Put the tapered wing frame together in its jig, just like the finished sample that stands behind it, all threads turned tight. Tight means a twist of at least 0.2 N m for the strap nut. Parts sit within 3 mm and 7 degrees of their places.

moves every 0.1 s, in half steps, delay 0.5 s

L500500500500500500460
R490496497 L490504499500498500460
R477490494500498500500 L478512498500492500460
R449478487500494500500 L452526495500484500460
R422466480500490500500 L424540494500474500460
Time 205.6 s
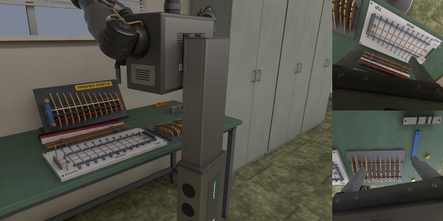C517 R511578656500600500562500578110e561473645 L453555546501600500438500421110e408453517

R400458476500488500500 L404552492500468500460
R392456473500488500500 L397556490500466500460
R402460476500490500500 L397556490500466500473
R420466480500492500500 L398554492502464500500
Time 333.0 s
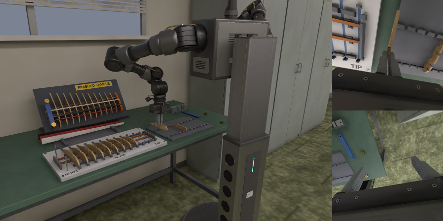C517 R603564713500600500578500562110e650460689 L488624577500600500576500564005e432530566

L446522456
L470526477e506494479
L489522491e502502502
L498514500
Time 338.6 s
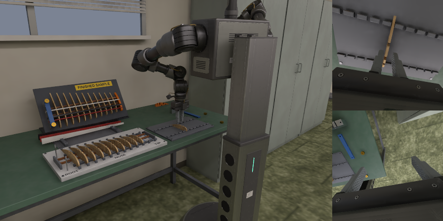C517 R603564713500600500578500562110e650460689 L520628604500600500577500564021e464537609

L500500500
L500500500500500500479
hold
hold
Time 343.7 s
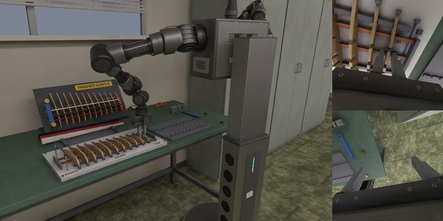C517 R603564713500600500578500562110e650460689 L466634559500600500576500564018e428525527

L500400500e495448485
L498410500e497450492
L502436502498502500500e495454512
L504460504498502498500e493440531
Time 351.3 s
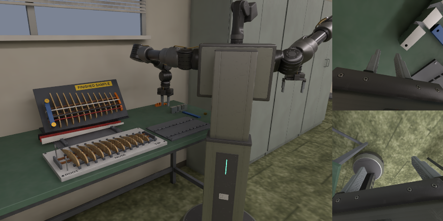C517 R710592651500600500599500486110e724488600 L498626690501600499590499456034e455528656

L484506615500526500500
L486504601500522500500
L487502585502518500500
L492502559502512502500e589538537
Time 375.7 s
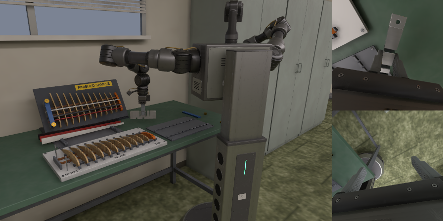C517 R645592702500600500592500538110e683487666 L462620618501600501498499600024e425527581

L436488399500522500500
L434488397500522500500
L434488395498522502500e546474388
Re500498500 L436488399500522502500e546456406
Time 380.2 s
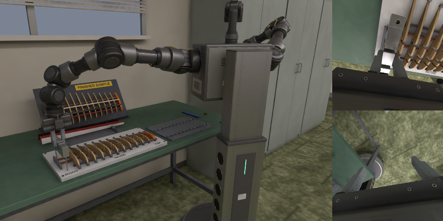C517 R645592702500600500592500538110e683487666 L384614491500600500577500563024e441518502

hold
L502498502498500500500
L502500502494500501500
L502502504494500501500
L502502502496500502500
L502504502498500500500
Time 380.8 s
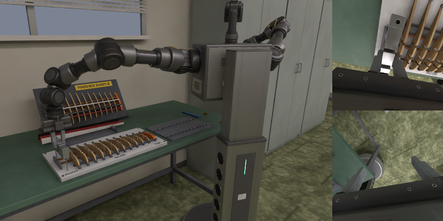C517 R645592702500600500592500538110e683487666 L384615491500600500577500563024e441519502

L502508502
L500512502
L502512500
hold
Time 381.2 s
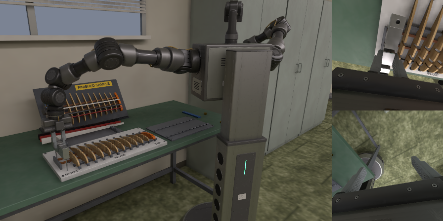C517 R645592702500600500592500538110e683487666 L384616492500600497577502563024e441518502

hold
hold
L502508500502502500500
L502520498506502499500
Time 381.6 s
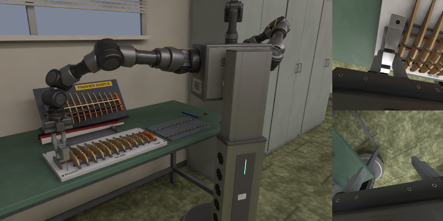C517 R645592702500600500592500538110e683487666 L384618492500600496577503564024e441520503

L500532498506500499500
L500536498504500498500
L500532500502500500500
L502524500
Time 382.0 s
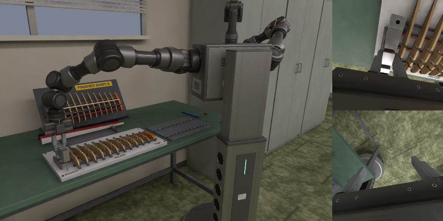C517 R645592702500600500592500538110e683487666 L384619492500600496577503564024e440520503

L502518500
L502514500
hold
L500502500
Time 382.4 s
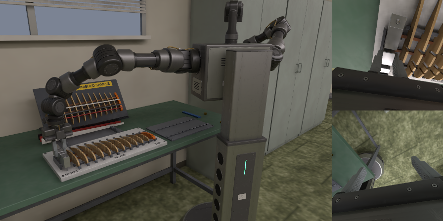C517 R645592702500600500592500538110e683487666 L384626491501600500577500563024e439525504

hold
hold
L500504500500500500512
hold
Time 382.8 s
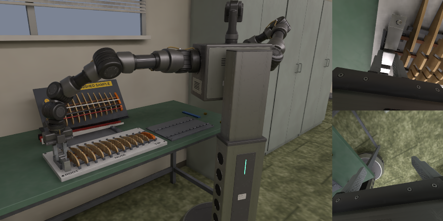C517 R645592702500600500592500538110e683487666 L384630491500600500577500563024e439528504

hold
hold
L500500500
L500488500
L502474502
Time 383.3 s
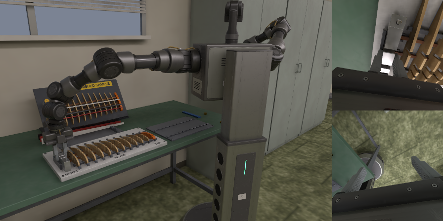C517 R645592702500600500592500538110e683487666 L384630491500600500577500564024e439528504

L507458513500496500500e511472489
L513454531500488500483e516466484
L526466563500476500500e521478476
L537484594500466500500
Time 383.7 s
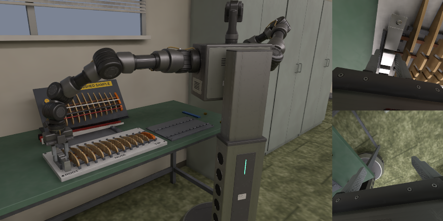C517 R645592702500600500592500538110e683487666 L384630491500600500577500563036e439529504

L543494613500462500500
L543498615500460500500
L543496613500460500500
L545496613500458500500
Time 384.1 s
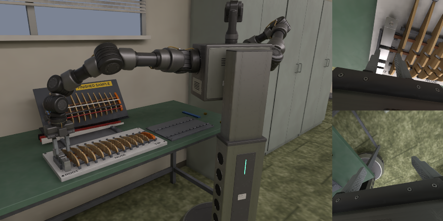C517 R645592702500600500592500538110e683487666 L386623495500600500574500568030e441523502

L545496613500460498500e487522513
L543496613500460498500e477514526
L541498613500460500500e470504539
L543498613500458500500
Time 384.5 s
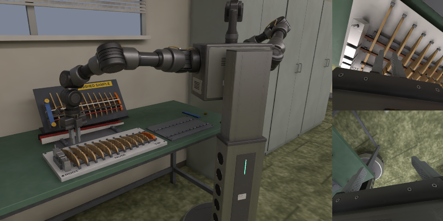C517 R645592702500600500592500538110e683487666 L394621517499600500553500585019e444522497

L545498615502458500500e467520547
L545496615502458500500e464528555
L545498615500458500500e459526566
L543496613500460498500
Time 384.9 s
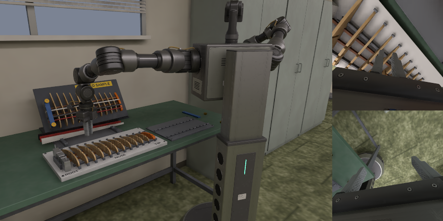C517 R645592702500600500592500538110e683487666 L403620540500600500528500596019e442525500

L543498613500460498500
L543496613500458500500
L543498611500458500500
L545496613500460500500
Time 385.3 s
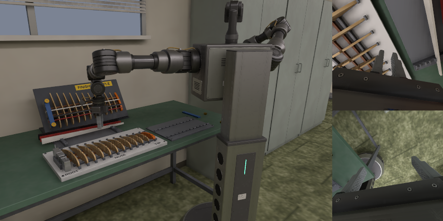C517 R645592702500600500592500538110e683487666 L412620563499600500500500600019e435528510

L543496613500460500500
L541498611500460500500
L536498598502464500500
L532498580502472500500
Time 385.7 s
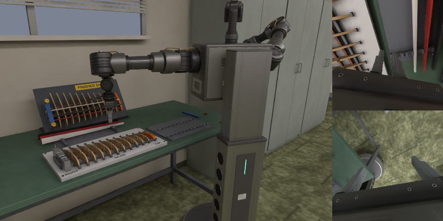C517 R645592702500600500592500538110e683487666 L420619585500600500472500596019e427531526

L523498553500480500500e498498556
L515498534500488500500e500496538
L506498517500494500500e500494516
hold
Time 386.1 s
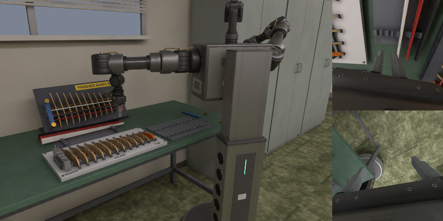C517 R645592702500600500592500538110e683487666 L429619607500600500447500585019e422534548

hold
hold
hold
L487500493
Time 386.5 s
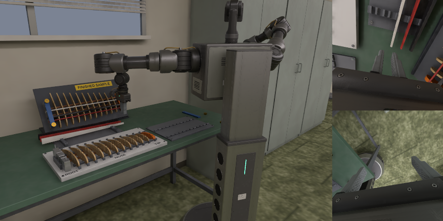C517 R645592702500600500592500538110e682487666 L433618617500600500436500577019e422535561

L471502485
L447504470
L428506459
L415508447
L410508441
